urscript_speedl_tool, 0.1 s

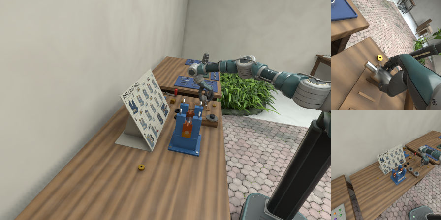R 314 541 1143, -1 99 -15, 100 1 -3, 37, tips 15 21 124, 23 73 125, 5 73 125, -10 40 58, -21 40 53. Base. Camera 1362, 4 49 87, 100 -8 0

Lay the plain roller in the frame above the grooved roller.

speedl(in_tool([0.000, 0.001, -0.009, 0.00, 0.00, 0.00]), a=5)
rq_move(197)
set_thumb([0.000, 0.000, 0.000])
set_index([0.000, 0.000, 0.000])
set_middle([0.000, 0.000, 0.000])
set_ring([0.000, 0.000, 0.000])
set_little([0.000, 0.000, 0.000])
set_base([0.000, 0.000, 0.00])
